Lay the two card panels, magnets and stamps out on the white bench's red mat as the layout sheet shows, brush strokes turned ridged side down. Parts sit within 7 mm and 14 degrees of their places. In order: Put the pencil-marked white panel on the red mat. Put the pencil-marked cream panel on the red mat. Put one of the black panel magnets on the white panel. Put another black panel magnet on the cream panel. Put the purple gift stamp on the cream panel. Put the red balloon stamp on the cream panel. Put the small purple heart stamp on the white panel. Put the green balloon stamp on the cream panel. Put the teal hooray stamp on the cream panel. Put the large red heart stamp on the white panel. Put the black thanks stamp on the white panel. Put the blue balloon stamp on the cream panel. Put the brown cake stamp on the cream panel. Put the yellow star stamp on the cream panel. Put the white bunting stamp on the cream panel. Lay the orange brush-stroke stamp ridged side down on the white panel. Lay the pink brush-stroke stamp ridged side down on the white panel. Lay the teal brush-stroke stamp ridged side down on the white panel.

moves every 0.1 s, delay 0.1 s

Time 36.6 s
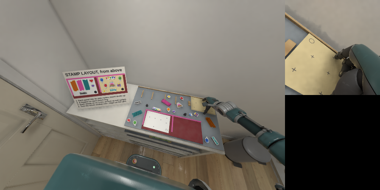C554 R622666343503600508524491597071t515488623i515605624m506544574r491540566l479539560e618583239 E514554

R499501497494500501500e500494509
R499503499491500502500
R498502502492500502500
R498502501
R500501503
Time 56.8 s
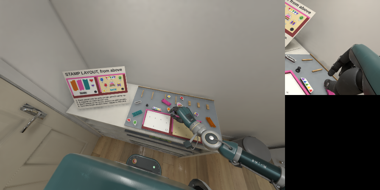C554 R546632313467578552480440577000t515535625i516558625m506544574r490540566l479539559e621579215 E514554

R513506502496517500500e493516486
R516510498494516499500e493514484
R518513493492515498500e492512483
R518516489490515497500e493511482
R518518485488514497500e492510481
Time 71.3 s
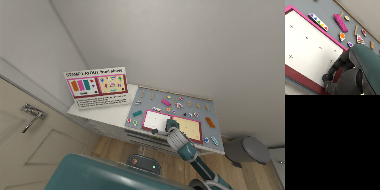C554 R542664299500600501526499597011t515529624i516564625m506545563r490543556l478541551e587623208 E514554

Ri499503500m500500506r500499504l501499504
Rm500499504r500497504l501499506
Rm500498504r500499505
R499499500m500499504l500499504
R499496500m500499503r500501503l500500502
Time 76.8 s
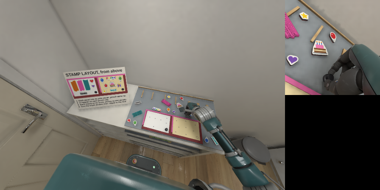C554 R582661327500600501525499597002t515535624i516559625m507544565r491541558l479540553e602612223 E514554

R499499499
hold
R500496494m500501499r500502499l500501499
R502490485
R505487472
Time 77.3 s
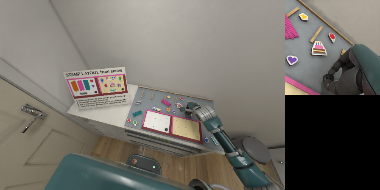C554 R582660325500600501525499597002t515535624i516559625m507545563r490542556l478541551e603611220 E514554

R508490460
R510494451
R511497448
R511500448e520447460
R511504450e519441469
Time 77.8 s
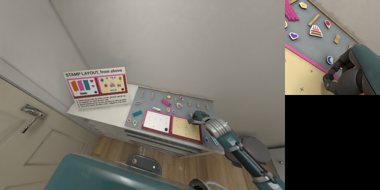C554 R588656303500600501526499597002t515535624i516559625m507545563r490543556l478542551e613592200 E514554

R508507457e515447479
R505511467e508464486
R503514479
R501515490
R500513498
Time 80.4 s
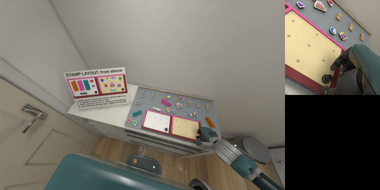C554 R592663285500600501526499597022t514521624i515573625m506543574r490541565l478539558e615579192 E514554

R500483505500501500500l500500502
R503486514500504500500l500500501
R508491527500508500500e496524510
R511494539500512500500e488547514
R512497547500514500500e483557525
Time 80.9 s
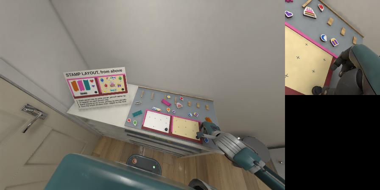C554 R595657296500600501536500593022t514521624i515573625m506543574r490540566l479539559e614585197 E514554

R513500551500514500500
R513503552500514500500
R513505551501514499500
R511508543501513499500
R509513532500510499500
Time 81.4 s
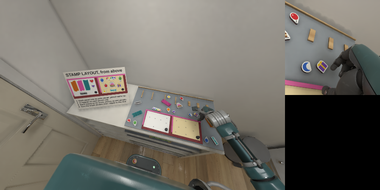C554 R602659321499600500558500582022t514521624i515573625m506543574r490540566l479539559e604609218 E514554

R505512519500506499500
R502507508501503499500
hold
hold
hold
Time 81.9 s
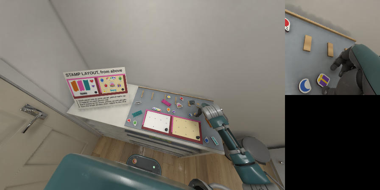C554 R603662327500600501562499578022t514521624i515573625m506543574r490540566l479539559e601613223 E514554

hold
R498504500t500498500i500502500
R498509499
R499512499500501500500
R499510499t501499500
R499508499500500500500
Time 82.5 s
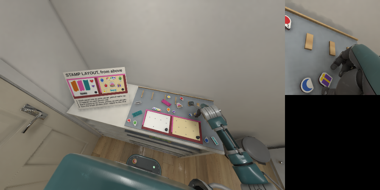C554 R603666327500600501563500578025t514520624i515575625m506544574r490540566l479539559e600615223 E514554

R499506499
hold
hold
hold
Rt500506500i500495500
Rt500511500i500489500
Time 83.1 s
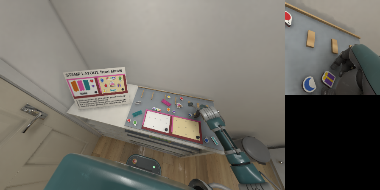C554 R603668327500600501563500578024t515520624i515574625m506544574r490540566l479539559e599615223 E514554

Rt500512500i501488500
Rt500502499i500497499
Rt500506498i501494498m500500498r500500498l500500499
Rt501508498i501492498m500500497r500500497l501500497
Rm500500497
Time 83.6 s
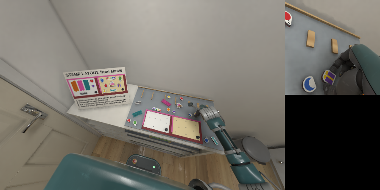C554 R603668327500600501563500578011t515529624i515566625m506544572r490540563l479539558e599615223 E514554

Rm500500497r500500497l501501497
R499498500m500500497r500500497
R499496500m500500497l500500498
R499490500m500500497r500500497l500500498
R499482499
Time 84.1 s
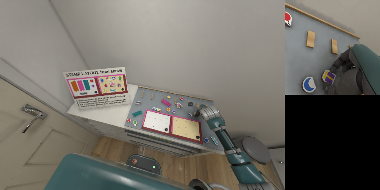C554 R603666327500600500563500578011t515529624i515566625m506544568r490540560l479540554e600615223 E514554

R499482499m500500497r500501497l500501498
R499490499
Rm500500497l500501498
Rm500501498r499501499
hold
R496495496500504500500
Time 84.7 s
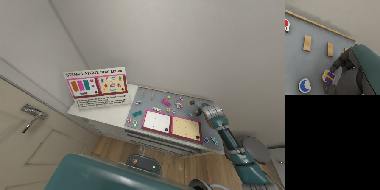C554 R603662327500600500563500578012t515529624i515566625m506545563r490542557l478541551e601613223 E514554

R493489489500511500500m500500499r500501499l500501499
R489487479500520500500
R484489470500529500500e486513494
R481493464500536500500e480518496
R479497461499539500500
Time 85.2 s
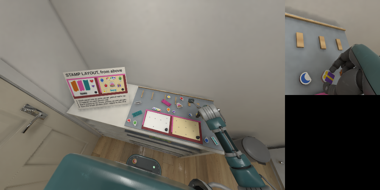C554 R599657317500600501585500553012t515529624i515566625m506545562r490543556l478542551e595619221 E514554

R479501460499540500500
R480504461499539500500
R482508467499534500500e457525498
R486512475499526499500e443528497
R490515483498517500500e448522496
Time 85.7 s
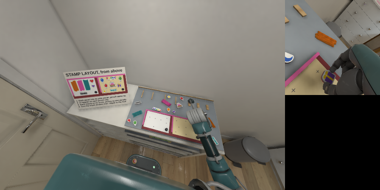C554 R589659298499600502599501487012t515529624i515566625m506545562r490543556l478542551e574632220 E514554

R494516491e471510496
R498514497
R500510499500500499500
R500505499
hold
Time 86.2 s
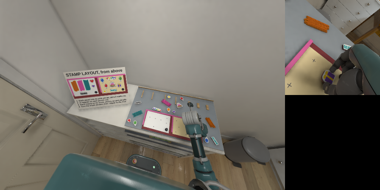C554 R588665296499600501598501480012t515529624i515566625m506545562r490543556l478542551e566635218 E514554

hold
Rt501506499i501495499
Rt500502500i500498500
Rt500499500i500501500
Rt500499500i500501500
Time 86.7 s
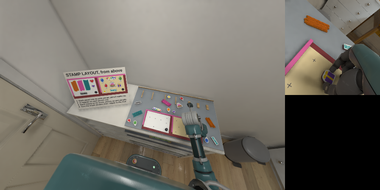C554 R588666296500600501598501480013t515528625i515567625m506545562r490543556l478542551e566635218 E514554

Rt500498500i500502500
Rt500497500i500502500
Rt500493500i500506500m500500502r500499502l500499501
Ri500507500m500499506r500497503
Ri500507500m500498507r500498506l501498505
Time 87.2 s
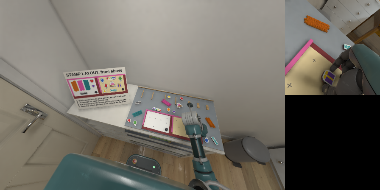C554 R588666296500600501598501481022t515522625i515573625m506544565r490541558l478541551e566635218 E514554

Ri500505500m500499507r500499504l501499504
Rm500500506r500500503l501499506
R499497499i500501500r500500502
R498493500i500498500r500500502l500499504
R499488500i500497500r500500502l500500502
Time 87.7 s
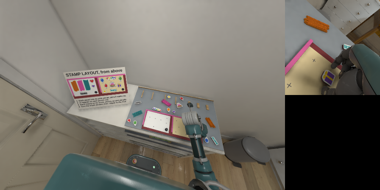C554 R588664296500600501598501481025t515520624i515577625m506543574r490540563l479539558e566635218 E514554

R499485502500499500500i500497500m500500501r500500502l500500501
R498482512500495500500r500500502
R497481525500490500500e504499523
R497484543500484500500
R496489556500478500500
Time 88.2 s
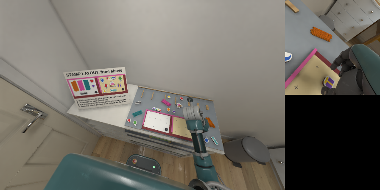C554 R587656307499600501600501494024t515520624i515574625m506543574r490540566l478539560e569634228 E514554

R496493564500475500500
R496496567500474500500
R495499568501473500500e511486541
R495502568502473500500e510484539
R496505565501474500500e507483537
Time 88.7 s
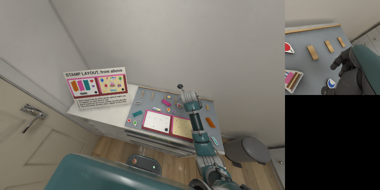C554 R586654341500600500592500540024t515520624i515574625m506543574r490540566l479539560e574627250 E514554

R495509561501475500500e503483536
R495515550502480500500
R496519535502486500500
R498514517501492500500
R498505505
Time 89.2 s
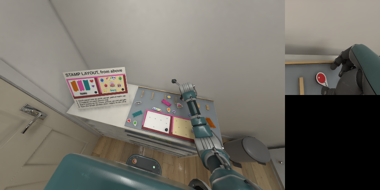C554 R585661364501600500575500566024t515520624i515574625m506543574r490540566l479539560e574621262 E514554

hold
hold
R499506499501501500500
R499511499501503500500
R499512499
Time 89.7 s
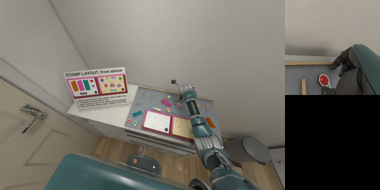C554 R585663364500600501576499565024t515520624i515574625m506543574r490540566l479539560e573622262 E514554

R499510499500501500500
R499508499
R499506499
R499503499
hold
